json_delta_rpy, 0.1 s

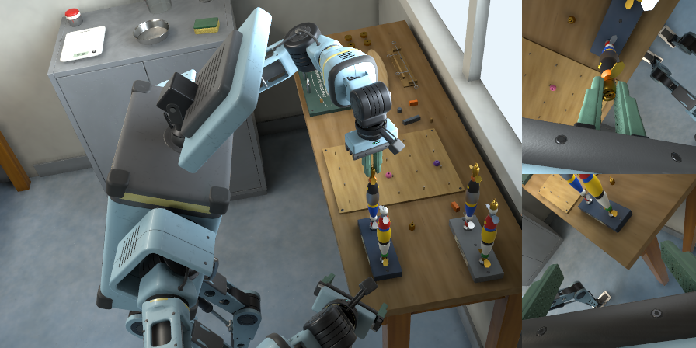R 418 -276 1071, 27 75 -60, 83 -50 -26, 110. L 490 48 1104, 0 1 -100, -94 -35 0, 14. Base. Camera 392 -972 2126, -12 71 -70, 99 1 -15

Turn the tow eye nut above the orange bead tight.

{"left": {"position": {"x": -0.1, "y": 0.0, "z": 0.0}, "rotation": {"roll": -0.1, "pitch": -0.4, "yaw": -10.9}, "grip": 0.07}}
